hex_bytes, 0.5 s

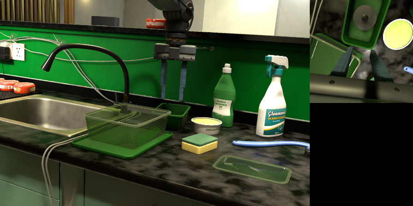R 68 210 1129, 0 100 0, 99 0 -13, 46. Camera 1180, 1 20 98, 100 -6 0

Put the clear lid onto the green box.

459B217A77FF81237900E
